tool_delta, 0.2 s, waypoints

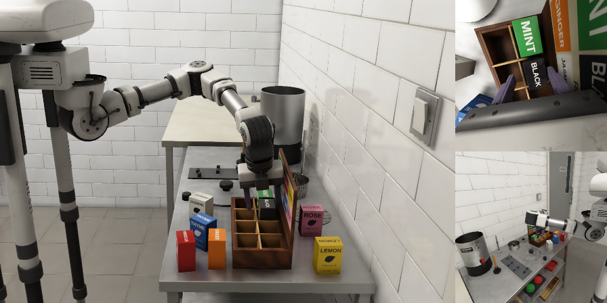R 106 520 1052, 13 97 21, 99 -14 1, 65. Base. Camera 607, 1 34 94, 100 -2 0

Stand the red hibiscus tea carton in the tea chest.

R501500497500500500500
